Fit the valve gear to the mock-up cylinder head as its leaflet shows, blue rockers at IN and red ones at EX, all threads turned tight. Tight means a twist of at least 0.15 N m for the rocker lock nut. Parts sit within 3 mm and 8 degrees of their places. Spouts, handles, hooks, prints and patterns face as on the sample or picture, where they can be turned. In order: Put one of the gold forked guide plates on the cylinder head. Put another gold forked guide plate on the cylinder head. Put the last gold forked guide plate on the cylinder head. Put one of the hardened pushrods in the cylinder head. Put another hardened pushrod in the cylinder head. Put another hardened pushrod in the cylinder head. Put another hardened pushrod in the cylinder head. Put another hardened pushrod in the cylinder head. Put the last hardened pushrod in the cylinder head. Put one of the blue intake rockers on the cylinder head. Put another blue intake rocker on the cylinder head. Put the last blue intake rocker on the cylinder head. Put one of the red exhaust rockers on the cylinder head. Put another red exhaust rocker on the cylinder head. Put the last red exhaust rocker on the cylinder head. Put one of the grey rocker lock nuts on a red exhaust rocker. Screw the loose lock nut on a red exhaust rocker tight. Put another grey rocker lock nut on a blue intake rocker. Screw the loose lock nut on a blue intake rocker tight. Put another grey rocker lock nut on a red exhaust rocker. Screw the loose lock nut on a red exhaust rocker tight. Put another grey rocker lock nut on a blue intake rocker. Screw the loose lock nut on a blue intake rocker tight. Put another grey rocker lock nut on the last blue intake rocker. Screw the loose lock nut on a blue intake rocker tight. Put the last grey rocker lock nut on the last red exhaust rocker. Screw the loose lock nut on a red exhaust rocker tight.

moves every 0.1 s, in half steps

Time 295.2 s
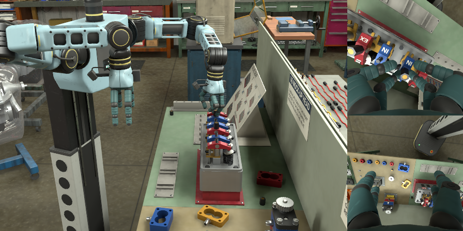C524 R461610508500600500496500600112t519434631i519566631m481566631r481434631e388554486 L532651601492600497459500591026t519521609i519479609m481486633r481513632e520583677

hold
hold
Lm500492500r500507500
Lm500489500r500511500
hold
Lm500495499r500506499
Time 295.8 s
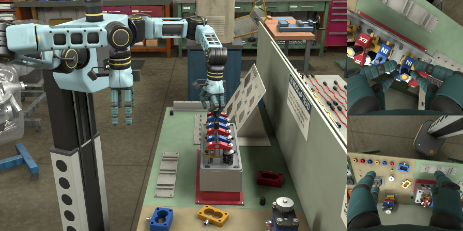C524 R461610508500600500496500600112t519434631i519566631m481566631r481434631e388554486 L532651601492600497459500591026t519521609i519479609m481477633r481521632e520583677

Lm500501499r500499499
Lm500504499r500497499
Lm500504499
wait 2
L501498496500472500500
L504496493500440500500
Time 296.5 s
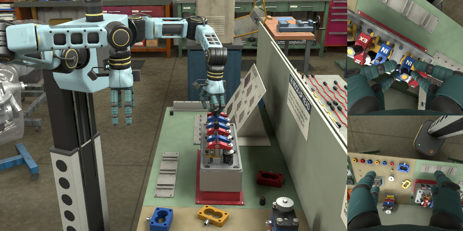C524 R461610508500600500496500600112t519434631i519566631m481566631r481434631e388554486 L532651601492600497457500590026t519521609i519479609m481480632r481520631e520583677

L508496488500400500500
L512498489500372500500
L515498490500354500500e501500498
L519498493500346500500e501498498
L521498498499344498500e501498498
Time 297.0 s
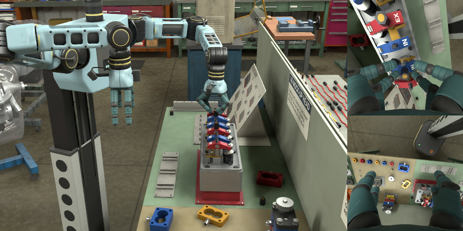C524 R461610508500600500496500600112t519434631i519566631m481566631r481434631e388554486 L535651598497600492404499529026t519521609i519479609m481480632r481520631e520584676

L522498502499342498500e501500498
L521500508499342498500
L519498512498342499500
L516500517500342500500
L513500520500344500500e501500496
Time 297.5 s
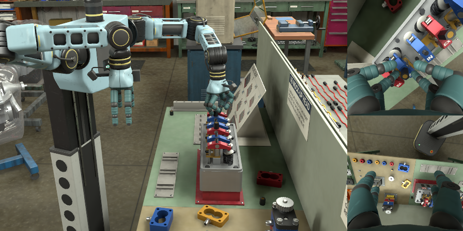C524 R461610508500600500496500600112t519434631i519566631m481566631r481434631e388554486 L540651600506600494429500430026t519521609i519479609m481480632r481520631e520584677

L508500523500344500500e502500494
L503498524501344498500e502500494
L499498525501342498500e502504494
L493498523501342498500e502504494
L487500523500342500500e501506496
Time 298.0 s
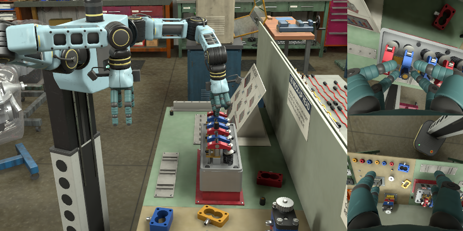C524 R461610508500600500496500600112t519434631i519566631m481566631r481434631e388554486 L541651604508600502528500404026t519521609i519479609m481480632r481520631e520584677

L484500520500342500500e501506496
L480500517500342500500e501506496
L480500513500344500500e501504496
L477498508502344501500
L476498503502344501500
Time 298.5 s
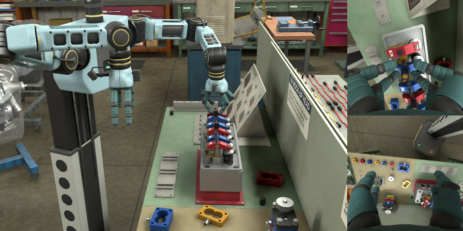C524 R461610508500600500496500600112t519434631i519566631m481566631r481434631e388554486 L538651607502600508598500480026t519521609i519479609m481480632r481520631e520585677

L475498499500342500500
L476500495500346500500
L479500492500362500500
L484500491500386500500
L490500493500424500500
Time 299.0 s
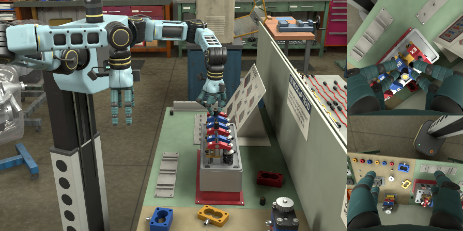C524 R461610508500600500496500600112t519434631i519566631m481566631r481434631e388554486 L533651606494600506570500571026t519521609i519479609m481480632r481520631e520588677

hold
hold
hold
hold
hold
Lm500509500r500491500
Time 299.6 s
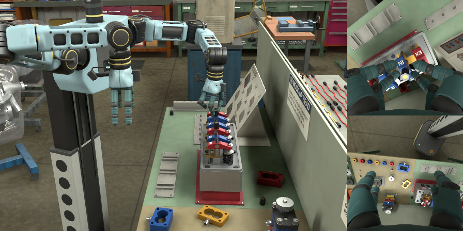C524 R461610508500600500496500600112t519434631i519566631m481566631r481434631e388554486 L533651605493600505557500582026t519521609i519479609m481481632r481520631e520588677

hold
L499498502
Lm500506499r500493499
Lm500509497r500489497
Lm500512496r500486496
Lm500515494r500484494
Lm500517493r500482493
Lm500518492
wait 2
L501500504500528500500
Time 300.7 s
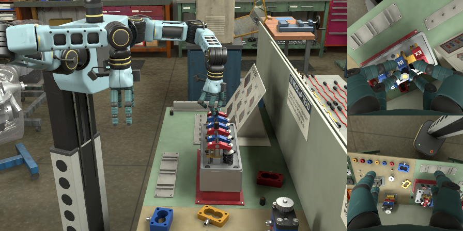C524 R461610508500600500496500600112t519434631i519566631m481566631r481434631e388554486 L533651605493600505557500582026t519521609i519479609m481486632r481514632e520588677

L504500509500560500500
L509500511500600500500e502488501
L513500512500628500500
L518500509500646500500
L521500506500654500500
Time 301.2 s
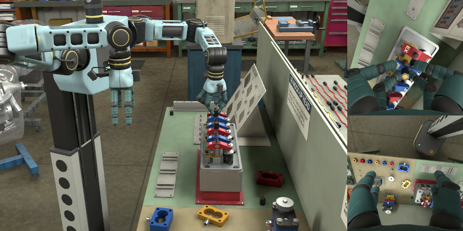C524 R461610508500600500496500600112t519434631i519566631m481566631r481434631e388555486 L535651607498600508595500532026t519521609i519479609m481486632r481514632e520586677

L522500502500656500500
L521500498500656500500
L519500493500656500500e501492496
L516500488500658500500e501490498
L513500485500658500500e501490496
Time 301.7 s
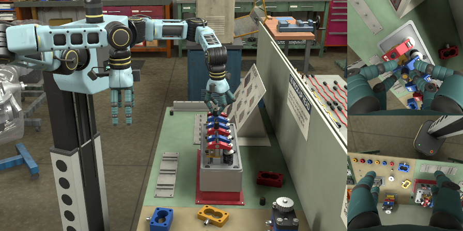C524 R461610508500600500496500600112t519434631i519566631m481566631r481434631e388554486 L540651606505600506574500432026t519521609i519479609m481486632r481514632e520585677

L509500482501658498500e501494498
L504500480501658498500e501496496
L500500479498658499500e501498498
L493500479500658500500e501498498
L489500480498656499500e501498498
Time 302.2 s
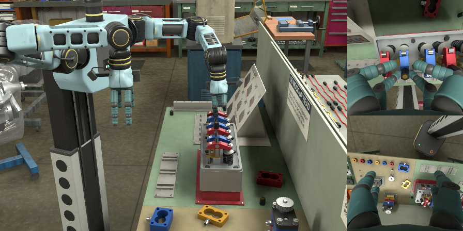C524 R461610508500600500496500600112t519434631i519566631m481566631r481434631e388554486 L541651602508600498475500403026t519521609i519479609m481486632r481514633e520584677

L486500483498656499500e501498498
L481500486498658499500e501500498
L478500489500658500500e501500498
L476500495500658500500e501502496
L475500499500658500500e501500496
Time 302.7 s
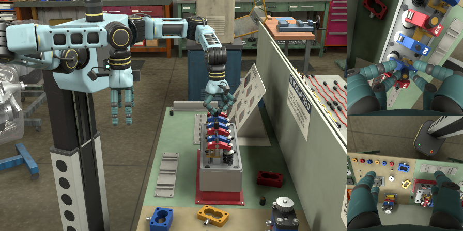C524 R461610508500600500496500600112t519434631i519566631m481566631r481434631e388554486 L538651598502600492403500476026t519521609i519479609m481486632r481514632e520584677

L476500505499658502500e501500496
L476500510499656502500e501500496
L479500515499654502500e501500496
L483500516499638502500e501500496
L487500515500616500500e502498499
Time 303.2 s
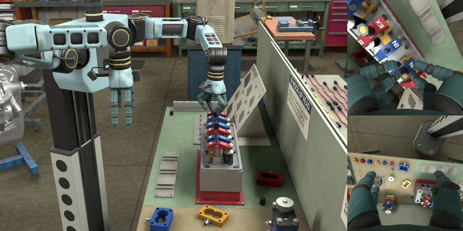C524 R461610508500600500496500600112t519434631i519566631m481566631r481434631e388553486 L533651600494600495431500573026t519521609i519479609m481486632r481514632e520584676

L492500512500576500500
hold
hold
L499500502499504502500
hold
